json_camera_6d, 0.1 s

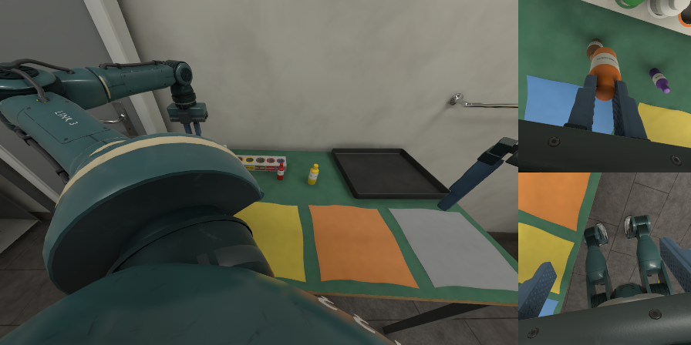R 273 70 180, 0 75 66, 50 57 -65, 110. L -230 -123 624, 0 75 66, 100 0 0, 18. Base. Head 60 41. Camera 520, 0 -75 -66
{"right": {"position": [0.273, 0.070, 0.180], "rotation": [0.869, -0.327, 0.372, 0.495, 0.573, -0.653], "gripper": 0.110}, "left": {"position": [-0.230, -0.123, 0.624], "rotation": [-0.002, -0.656, 0.754, 1.000, 0.002, 0.004], "gripper": 0.018}, "base": [0.000, 0.000, 0.000], "head": [1.052, 0.720]}

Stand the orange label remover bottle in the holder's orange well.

{"right": {"position": [0.273, 0.070, 0.180], "rotation": [0.869, -0.326, 0.372, 0.495, 0.573, -0.653], "gripper": 0.110}, "left": {"position": [-0.190, -0.129, 0.633], "rotation": [-0.002, -0.657, 0.753, 1.000, 0.001, 0.003], "gripper": 0.000}, "base": [0.000, 0.000, 0.000], "head": [1.050, 0.720]}
